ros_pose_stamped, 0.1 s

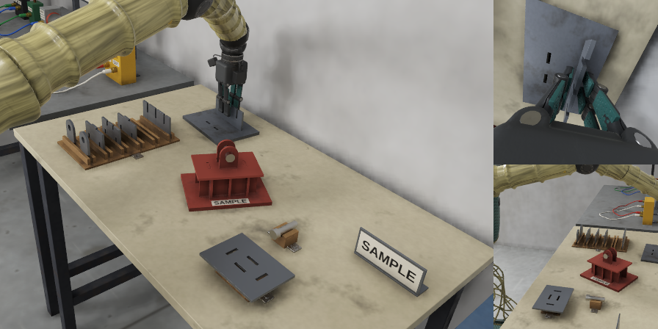R 991 -227 57, 0 0 -100, 88 -47 0, 20. Base. Camera -286 -851 708, 79 34 -51, 44 -90 8
pose: {position: {x: 0.9907, y: -0.2265, z: 0.0571}, orientation: {x: 0.857, y: 0.515, z: -0.001, w: 0.001}}
gripper: {position: 0.0200}
base: {forward: 0.0000, left: 0.0000, turn_left: 0.000}

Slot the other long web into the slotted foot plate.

pose: {position: {x: 0.9900, y: -0.2267, z: 0.0647}, orientation: {x: 0.857, y: 0.515, z: -0.002, w: 0.001}}
